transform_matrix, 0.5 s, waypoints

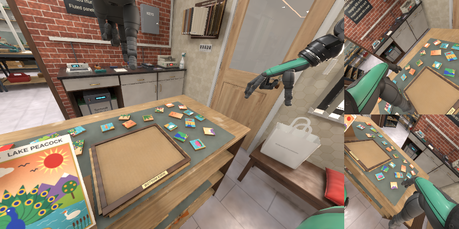R 405 -493 266, -11 3 -99, 86 50 -8, 96, tips 15 -12 123, 24 105 124, 6 106 125, -10 40 67, -21 39 59. L 493 -52 368, 0 0 -100, -100 0 0, 96, tips 15 12 123, 24 -105 124, 6 -106 125, -10 -40 66, -21 -39 60. Base. Camera 175 -34 406, 79 -34 -52, -36 -93 7
right matrix: -0.496 0.861 -0.108 0.405 0.865 0.502 0.026 -0.493 0.077 -0.081 -0.994 0.266; gripper: 0.096; thumb: 0.015 -0.012 0.123; index: 0.024 0.105 0.124; middle: 0.006 0.106 0.125; ring: -0.010 0.040 0.067; little: -0.021 0.039 0.059
left matrix: 0.000 -1.000 -0.001 0.493 -1.000 0.000 -0.001 -0.052 0.001 0.001 -1.000 0.368; gripper: 0.096; thumb: 0.015 0.012 0.123; index: 0.024 -0.105 0.124; middle: 0.006 -0.106 0.125; ring: -0.010 -0.040 0.066; little: -0.021 -0.039 0.060
base: 0.000 0.000 0.000

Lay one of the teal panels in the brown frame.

right matrix: -0.927 0.368 -0.066 0.464 0.369 0.929 0.003 -0.388 0.062 -0.022 -0.998 0.139; index: 0.023 0.106 0.124; ring: -0.010 0.040 0.066
left index: 0.024 -0.106 0.124; middle: 0.005 -0.106 0.125; little: -0.021 -0.039 0.059
